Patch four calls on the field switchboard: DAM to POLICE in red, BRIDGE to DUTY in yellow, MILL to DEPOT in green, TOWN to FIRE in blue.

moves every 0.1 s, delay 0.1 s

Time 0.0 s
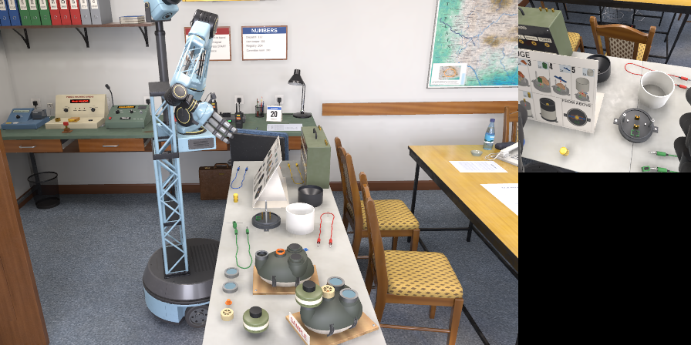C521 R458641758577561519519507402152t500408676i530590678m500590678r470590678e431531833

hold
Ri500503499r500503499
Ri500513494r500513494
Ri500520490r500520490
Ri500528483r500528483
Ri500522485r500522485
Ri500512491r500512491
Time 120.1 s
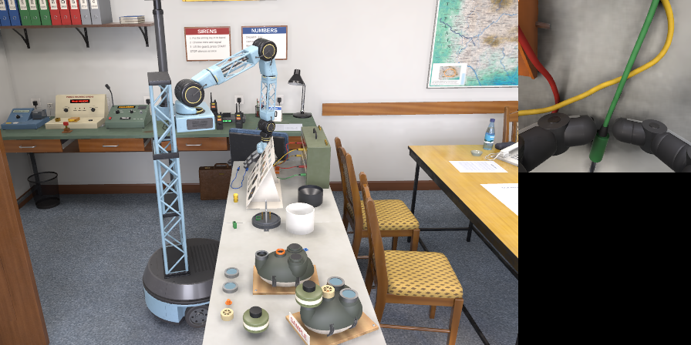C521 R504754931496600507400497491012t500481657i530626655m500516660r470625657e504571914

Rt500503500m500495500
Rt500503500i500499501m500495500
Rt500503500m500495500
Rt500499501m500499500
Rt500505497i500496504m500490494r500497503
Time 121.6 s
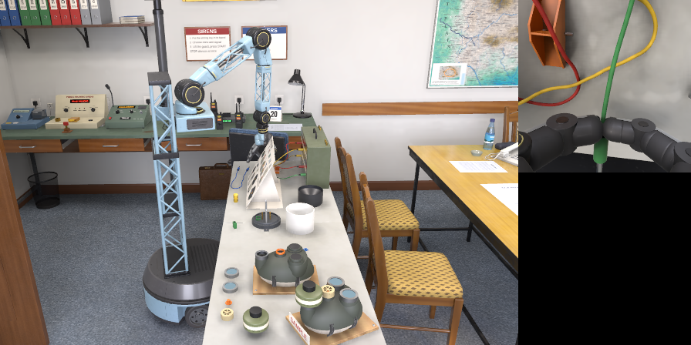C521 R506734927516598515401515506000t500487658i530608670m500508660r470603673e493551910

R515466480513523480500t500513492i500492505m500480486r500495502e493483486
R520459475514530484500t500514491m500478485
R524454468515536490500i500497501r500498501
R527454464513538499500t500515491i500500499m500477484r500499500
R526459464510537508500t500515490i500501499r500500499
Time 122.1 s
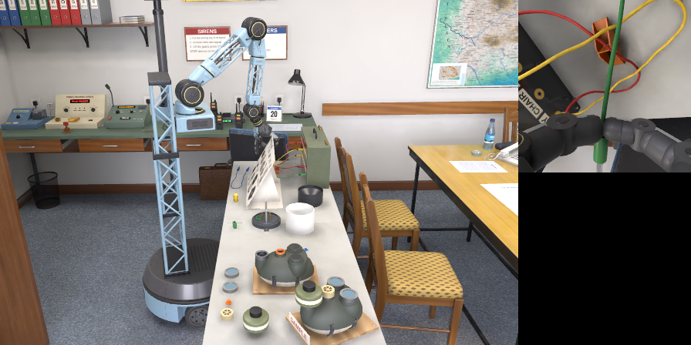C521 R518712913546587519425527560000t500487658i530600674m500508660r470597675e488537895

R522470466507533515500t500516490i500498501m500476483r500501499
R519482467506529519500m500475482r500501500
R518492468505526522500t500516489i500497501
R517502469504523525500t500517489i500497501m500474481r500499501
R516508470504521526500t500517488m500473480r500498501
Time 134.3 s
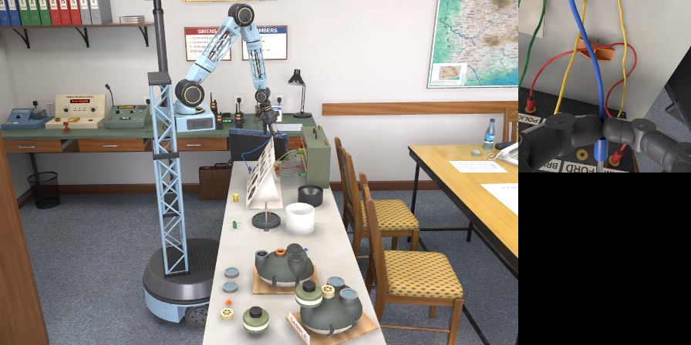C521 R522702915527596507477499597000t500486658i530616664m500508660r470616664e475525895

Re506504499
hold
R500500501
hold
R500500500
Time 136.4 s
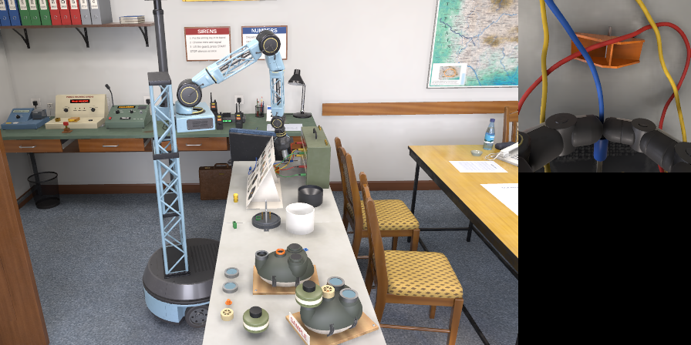C521 R539740906519597513498487599000t500486658i530609668m500508660r470610668e511561872

R506502487i500498501m500484490r500497502
Rt500511493m500483489r500497502
R500500500501500500500i500498501
Rt500512493i500498502m500482489r500497502
Ri500498502m500481488
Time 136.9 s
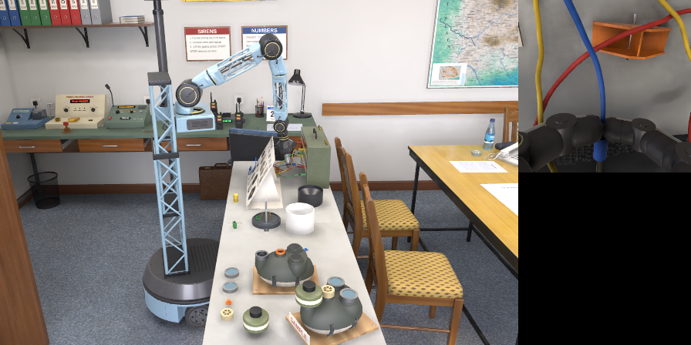C521 R541741901519597515499484599000t500486658i530607669m500508660r470607670e512563867

Rt500513492i500497502m500481487r500497501
Rm500480487r500497501
R502498499m500479486r500497501
R506493498t500514491i500497502m500478485r500497502
R509491499i500495502r500496502
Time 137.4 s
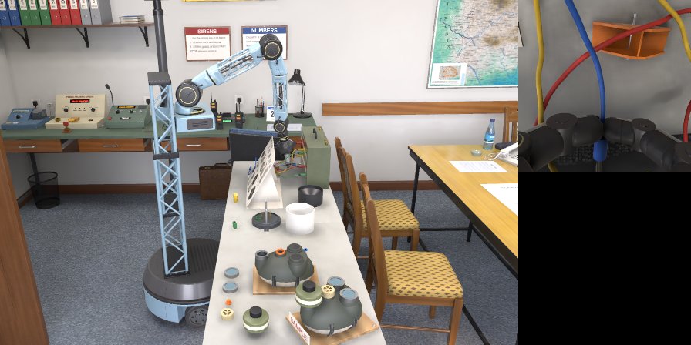C521 R541741901519597516499484599000t500487658i530604672m500508660r470603672e511562866

R509496500i500495503r500495503
R508501500i500495502r500495503
R507504500i500496502m500479486r500496502
R506502500r500497502
R504501500t500512492m500481487
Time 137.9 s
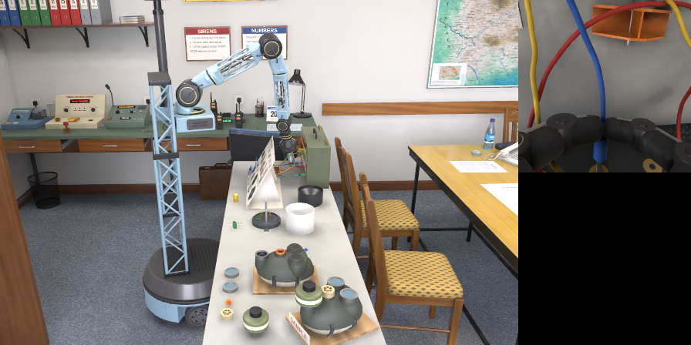C521 R545739901519597516499484599000t500487658i530597675m500508660r470597675e511562867

Rt500510494i500501500m500484490r500500499
R501500500t500508496i500504498m500487493r500503498
Rt500506497i500507496m500491495r500507496
Rt500504498i500510494m500494497r500511495
Ri500511493r500512494
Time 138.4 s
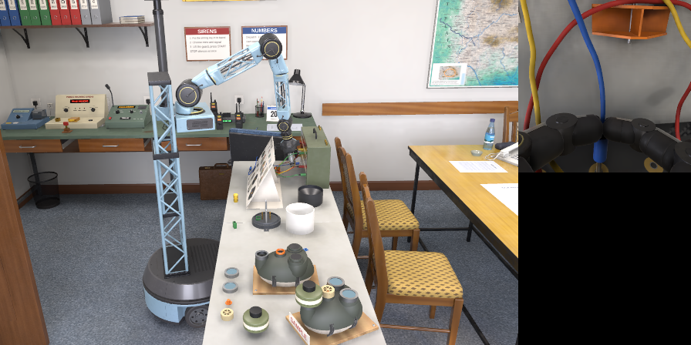C521 R546740901519597516499484599000t500486659i530599674m500508661r470599674e511562867

Ri500510494r500510494
Ri500508495r500506495
hold
Ri500504498r500504497
hold
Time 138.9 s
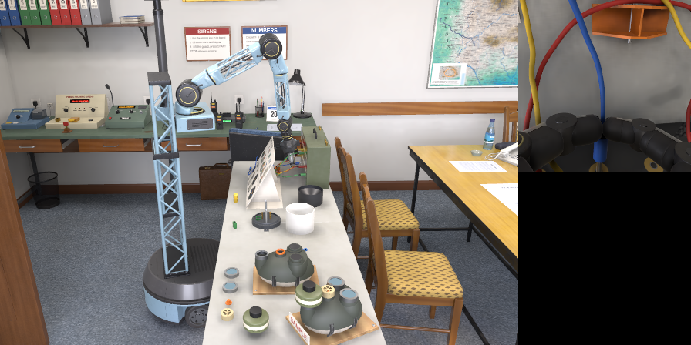C521 R546740901519597516499484599000t500486659i530613666m500508661r470612666e511562867

hold
Ri500501499
R501500500499500499500i500503498
R502498500497498495500r500501499
R502497500496497491500i500501499
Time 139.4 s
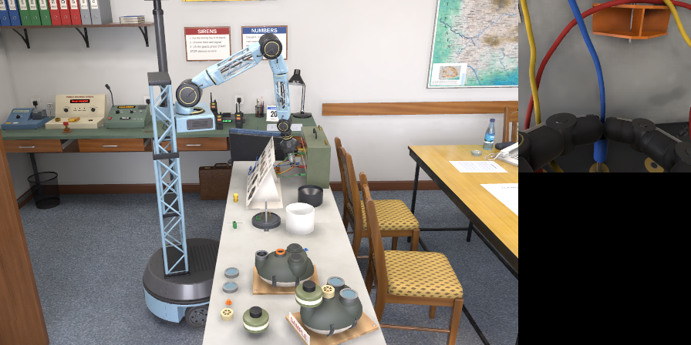C521 R546739901522597514498486599000t500486659i530618663m500508661r470615664e511561869

R502497499495496489500i500501499r500502499
R502497499495496489500
R502497500494496489500t500505497i500499500m500493496e499499514
R503496500495497490500i500498501m500492496r500499501
R507497499t500506496i500497502m500491495
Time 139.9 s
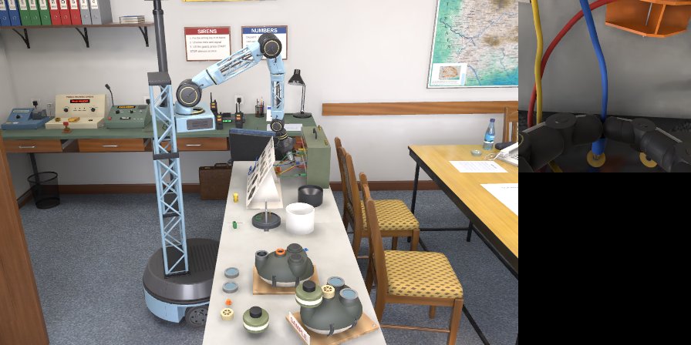C521 R547738900538592508490495599000t500486659i530617663m500508661r470617663e511561874

R510499500499499497500
R511500500t500507495i500498502m500490494
R512499500
R514498500t500508495i500498502m500488493
R516499500
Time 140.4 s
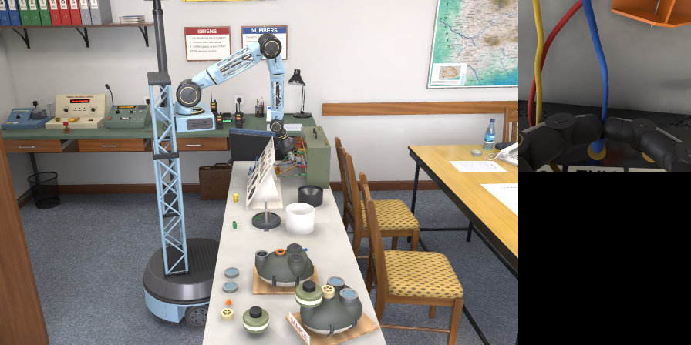C521 R550738901540591508489496599000t500485659i530615665m500508660r470616664e511562875

R516500499t500509495i500498501m500487493r500499500
R514499499
Rt500510494m500485492r500498502
Ri500498501m500485491r500496503
Rt500511493m500484491
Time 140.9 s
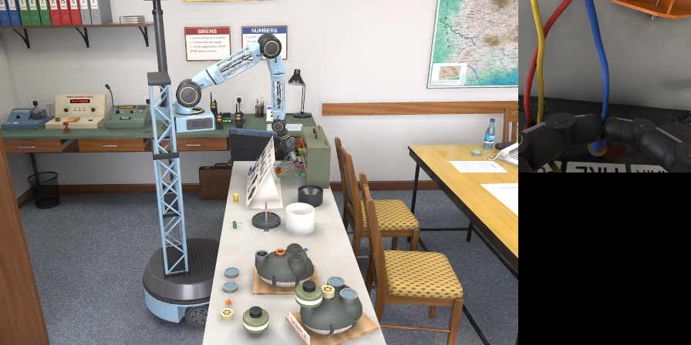C521 R552738901539592508489496599000t500486659i530612666m500508660r470616665e511562876

Ri500497502m500483490r500501499
hold
Rt500512492m500482489r500505496
R509499499t500509494i500502499m500487492r500505496
R505500499500500500500t500502497i500509494m500498497r500509493
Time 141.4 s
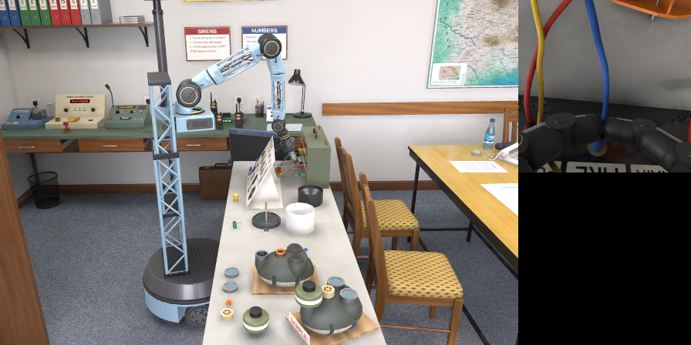C521 R552738901540591508489496599000t500486659i530610668m500508660r470610669e511562876

R502500499t500495499i500513490m500508500
R500500500t500493500i500512490m500510501r500509493
R494496500499500500500t500493500m500511501r500506495
R487492500498500500500t500493500m500506500r500506495
R478484503497500499500m500502500r500507494e488482517
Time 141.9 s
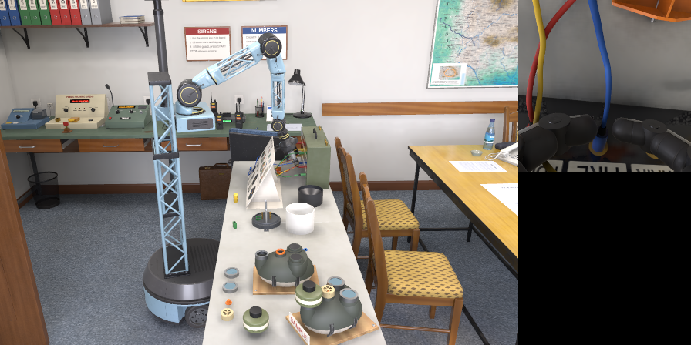C521 R551737900540592507489497599015t500480658i530623658m500518660r470620662e511562876

R471476506496500499500r500507493e481474525
R469465512496500498500m500499500r500506494e471464530
R469457518496500498500m500499500r500505494e463458531
R468452523496497498500t500500501
R465452526495494499500t500501501r500503497
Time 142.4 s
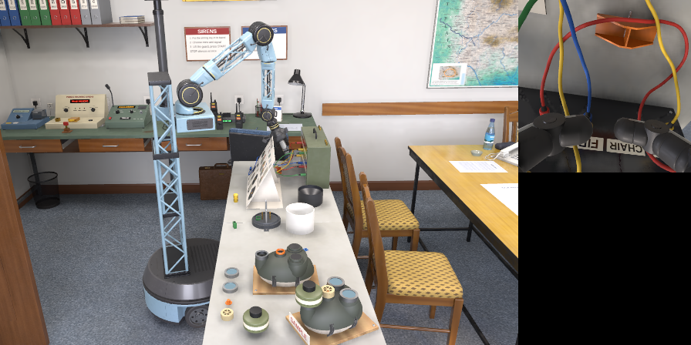C521 R536721906542591502489503599019t500477657i530624657m500519660r470624658e499547887

R463460524494490500500t500502500e452461532
R462471520492487501500t500502500e457469529
R461479516491484503500t500502500r500503497e459476530
R460488512489479506500e461482531
R459495510488475508500
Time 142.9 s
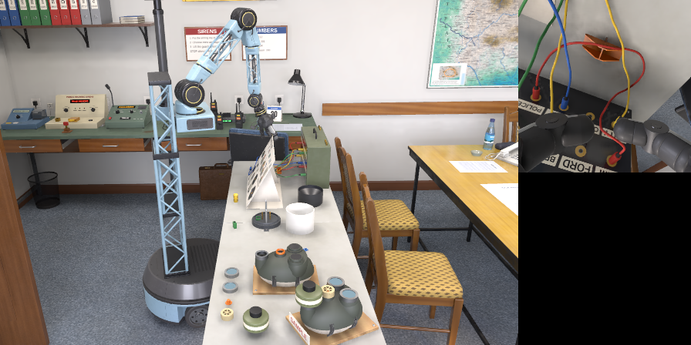C521 R514704917540592500462516591017t500479658i530624657m500519660r470623658e472527905

R458502506488473511500
R455511503489468514500
R453520499490464516500
R460529494493466517500
R468533492496470517500
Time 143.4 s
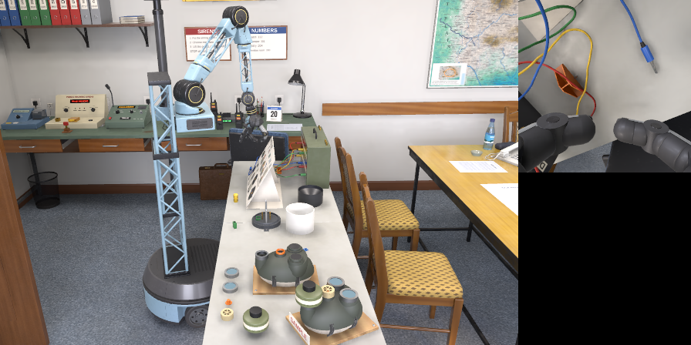C521 R491711918518598499416516552016t500479658i530624657m500519660r470623658e467529915

R474535491498474516500
R479533492500478514500
R485525494502484510500
R493513496
R498503498501498502500
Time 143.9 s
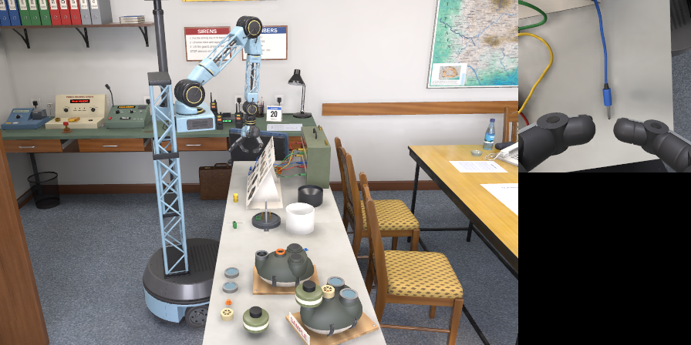C521 R482725914498600501402498521016t500479658i530624657m500519660r470623658e485541910

hold
hold
R500513499
R499526499
R499537499
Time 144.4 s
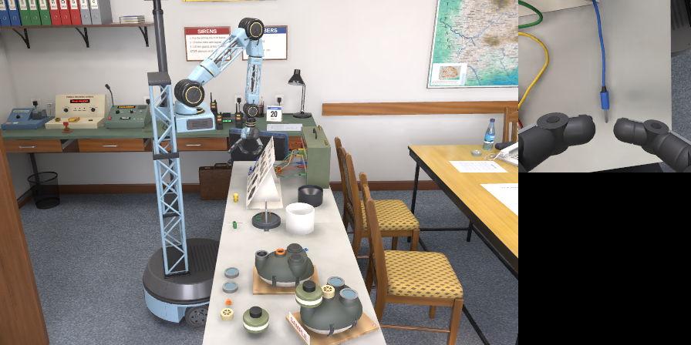C521 R481728914498600501402498521016t500479658i530624657m500519660r470623658e486542910

R500539499
R498539498
R499538499
R499535499
R499529499
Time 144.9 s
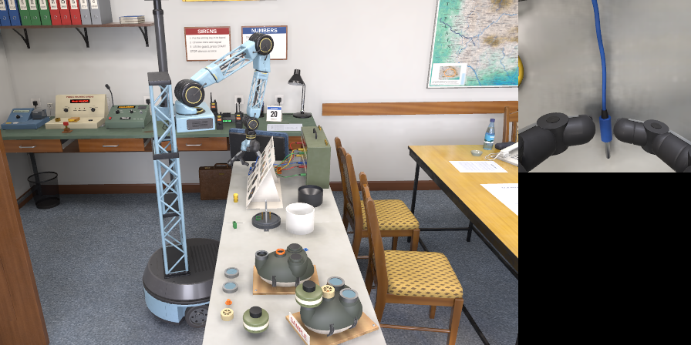C521 R481750913497600501402497521016t500479658i530624657m500519660r470623658e501567915

R499517499
hold
hold
R500500500499500500500
hold
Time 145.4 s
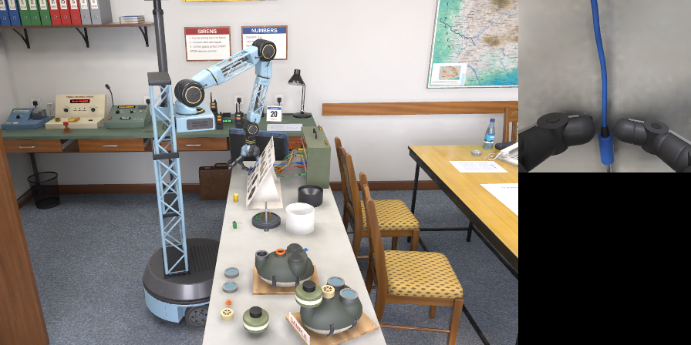C521 R481754913498600500402498521016t500479658i530624657m500519660r470623658e503572917

R500500500
Rt500501500m500499500r500501499
Rt500504500m500495500
R500501500
Rt500504500m500495500
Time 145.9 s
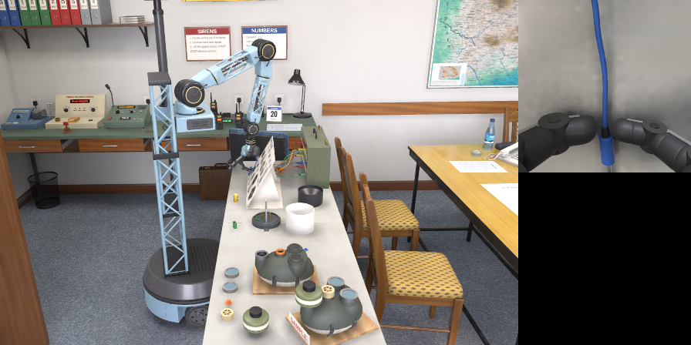C521 R481754913498600500402498521012t500481658i530624657m500516660r470622659e502572917

Rt500504500m500495500
Rm500495500
Rt500504500m500495500
Rt500504500m500500501
Rt500505497i500498502m500490495r500501499
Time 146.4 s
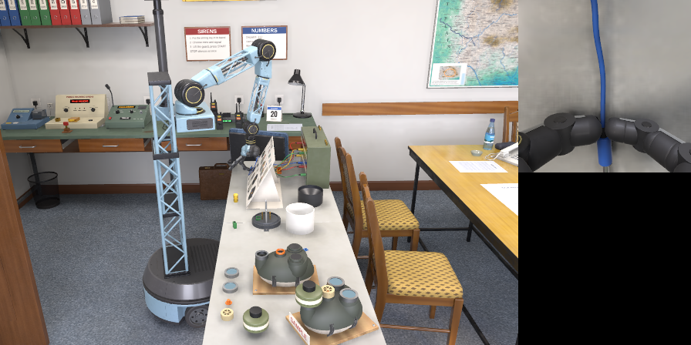C521 R481755913498600500402498521002t500486658i530624657m500511661r470622659e502572918

Rt500511493i500496504m500480487r500498502
Rt500516489i500493506m500472480r500494505
Ri500492506r500492506
Rt500515491i500492506m500476484r500492506
R500500500t500513493i500492506m500480487
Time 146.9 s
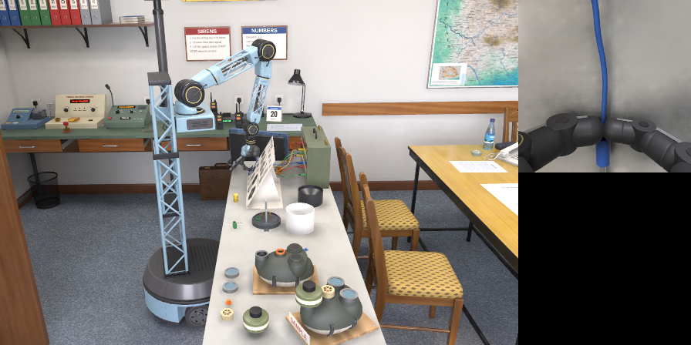C521 R481755913498600500402498521000t500487657i530617663m500507659r470615665e502572917

Rt500511494i500492505m500483489
Rt500509495i500492505m500486492r500499500
Rt500506497m500490494r500501499
Rt500504498i500498502m500493496r500504497
R501501500t500503499i500502499m500495498r500506496
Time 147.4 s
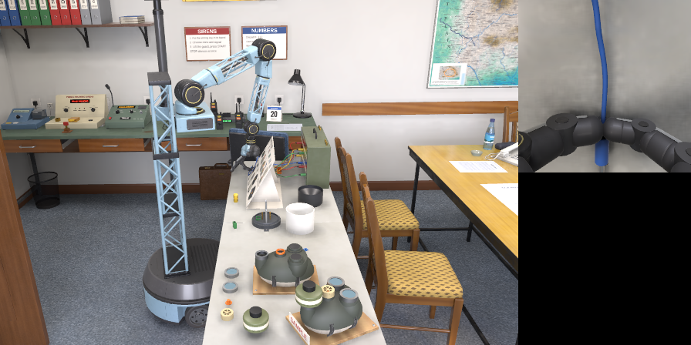C521 R481754913497600500402497521000t500487658i530609668m500508660r470611668e503572916

R500499500i500504497r500507495
R500496500i500505497r500506495
R500486502i500505497
R501475504499500499500t500504498i500503498e485473501
R502461508499501498500i500501499r500504497e472457505
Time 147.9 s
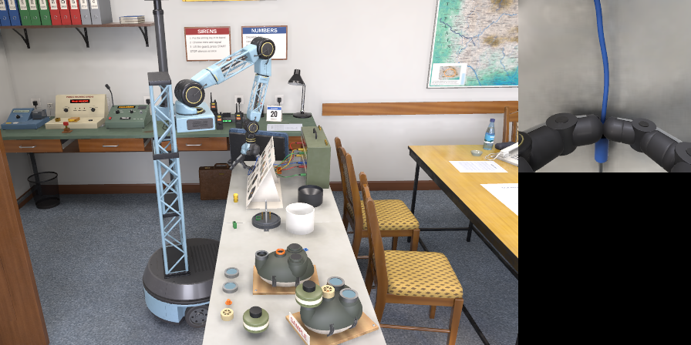C521 R481749914498600500402498521000t500487658i530616664m500508661r470616665e499566917

R504451511499503497500i500501499e459447510
R506445515498506495500e448442514
R509444517498510493500
R513449517499514492500
R516456515500516491500
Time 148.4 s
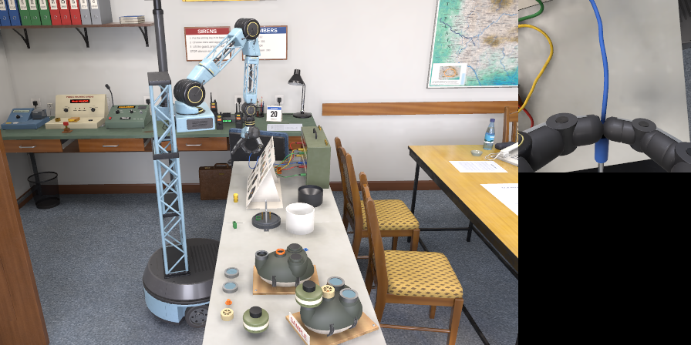C521 R485722921507600498406508534000t500487658i530617664m500508661r470619662e474538921

R518462514501517490500
R525463512503521488500
R536460510506529485500
R547461505510536484500
R554469497514539486500
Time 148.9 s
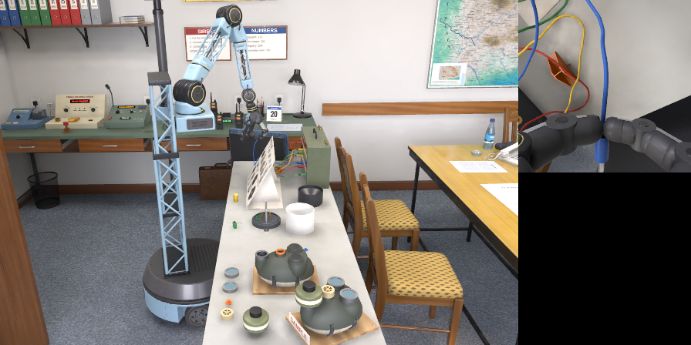C521 R498703927526597499429520567000t500487658i530617664m500508661r470619662e455526924

R553479487515536491500e517491467
R544489481513527496500e524496465
R533495481511519500500e526499465
R528498480510516501500e527501464
R527499479509514502500e526501462
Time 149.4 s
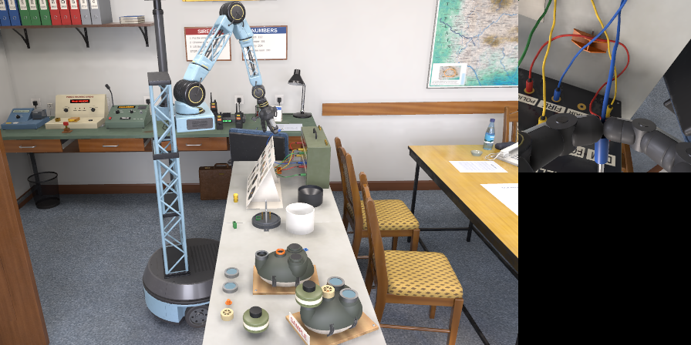C521 R521695920535594504474505596000t500487658i530617664m500508661r470619662e461521909

R522501477507511503500e524502461
R518502476506509503500e523503460
R516502477506508504500e521503459
R512502483505505503500e515502469
R506501491
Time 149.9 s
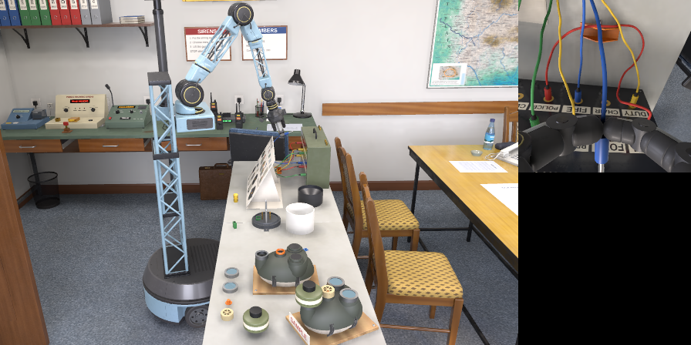C521 R532696908531595510493492599000t500487658i530617664m500508661r470619662e474522887

hold
R499500501
hold
hold
hold
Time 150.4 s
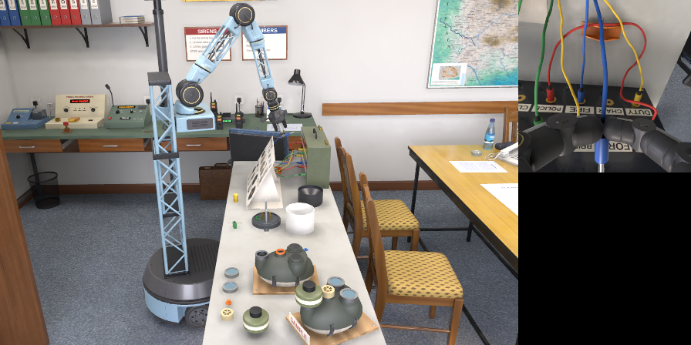C521 R532696908531595510493492599000t500487658i530617664m500508661r470619662e475522886

hold
R503502490501501501500
R506503480502502503500
R508505472503502504500
R509505470504502504500
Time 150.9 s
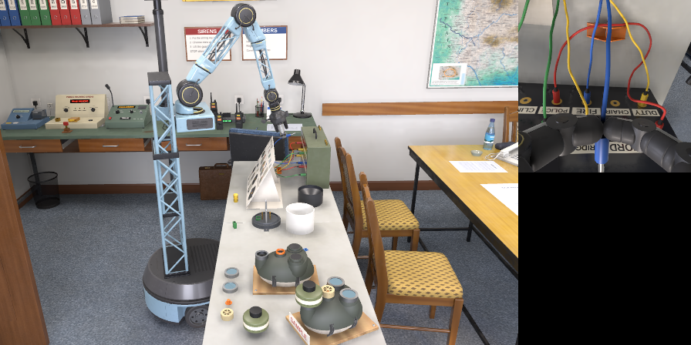C521 R534698901528595511495490599000t500487658i530617664m500508661r470619662e478523878

R508506470504502505500
R508506469504502506500
R507507467504501507500
R506507465504500507500e509511455
R505508463504499508500e508512460
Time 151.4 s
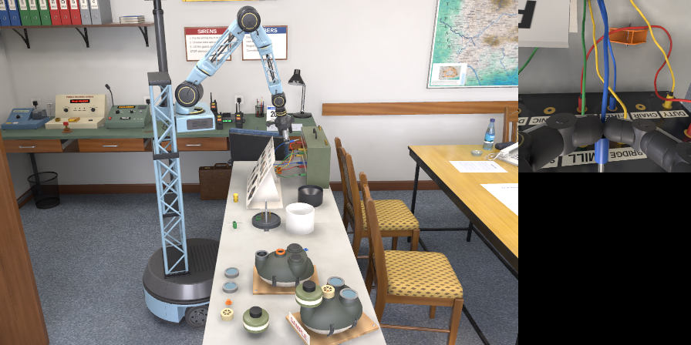C521 R538701886519597516499484599000t500487658i530617664m500508661r470619662e484527859

R504511459504498510500
R505514455504497512500
R505516453504496512500
R504517456503496511500
R503518461502495510500
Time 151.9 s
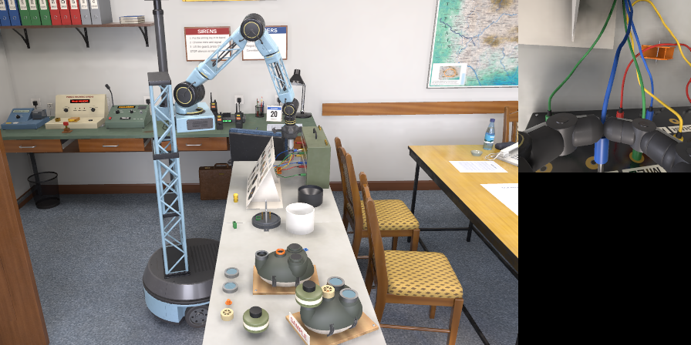C521 R540707864500597523497477597000t500487658i530617664m500508661r470619662e489536838

R502519466501495508500
R502516471501496506500
R501512479501497505500
R501506489
hold
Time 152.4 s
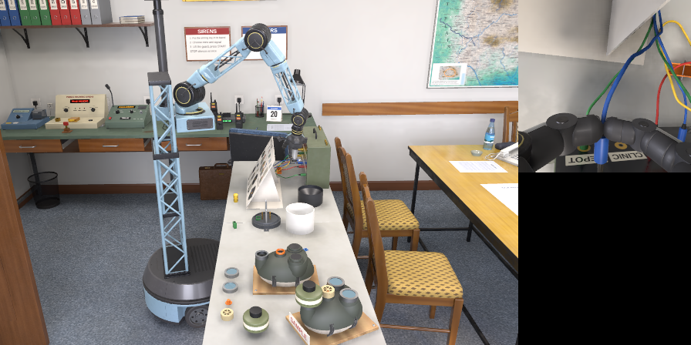C521 R540715849486596525493474596000t500487658i530617664m500508661r470619662e496547827

hold
hold
hold
R504495499
R508492498
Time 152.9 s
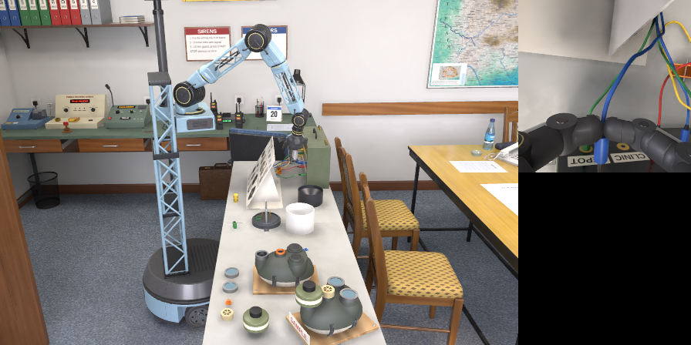C521 R541715849486596525493474596000t500487658i530617664m500508661r470619662e496548826

R510496499i500499501
R508503501i500498501r500499500
R507507503i500497502
R506506502i500497502r500499500
R504503501i500497502r500502499
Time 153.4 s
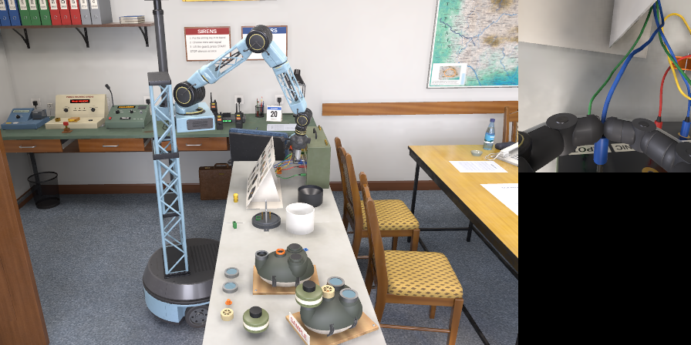C521 R545715850486596525493474596000t500487658i530614665m500508661r470614666e497549827

R503499500i500495503r500502498
Rt500503498i500494504m500496497r500502499
R501499500
Ri500499501m500496498r500497502
Rr500498501
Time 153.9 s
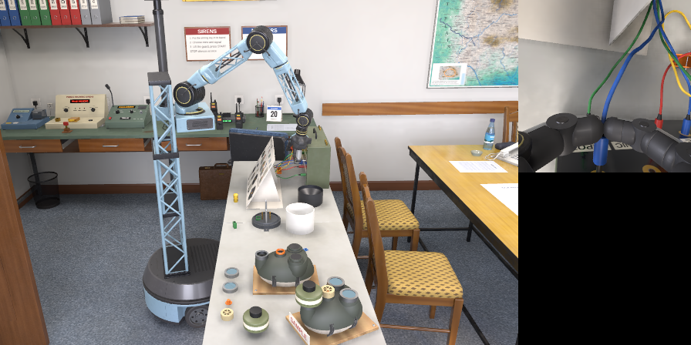C521 R546716850486596525493474596000t500487658i530608669m500509661r470615665e498550827

R500500500500499499500i500502498m500495497
R500500500502499496500t500504498i500503498m500494497r500499500
R501500500504498493500
R501501499505497492500i500503498r500501500
R501501501505497492500i500502499r500502499
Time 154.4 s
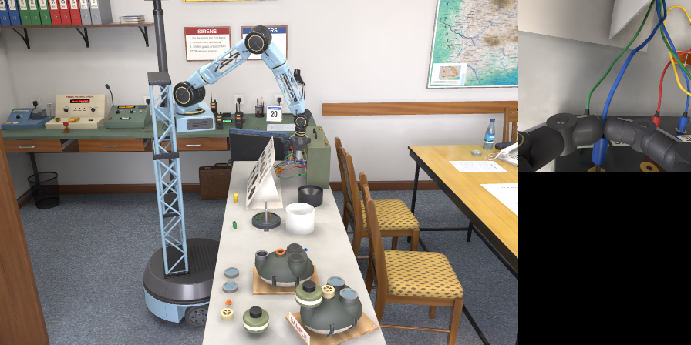C521 R546716850492596528488471595000t500487658i530612667m500509661r470613666e495550821

R501502502505498491500i500502499
R501501501505498491500r500501499e490504475
R504501500i500499500m500493496r500499500
R508501501t500505497m500492496r500498501
R510501502i500498501m500491495
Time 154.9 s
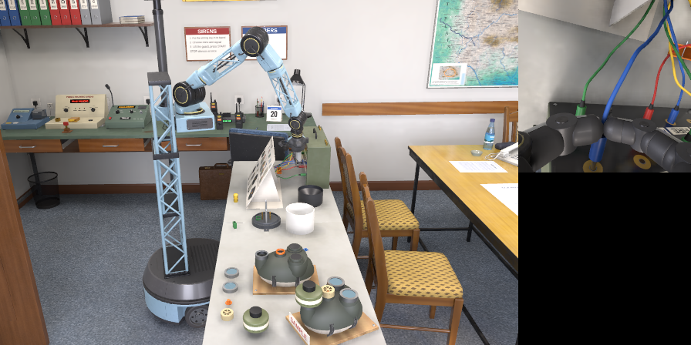C521 R548717850502594534482467593000t500486659i530613666m500509661r470613666e492551812

R510500500t500506496
R512499499m500490494
R514500500t500507496m500489494
R513500500m500488493
R512500499t500508495
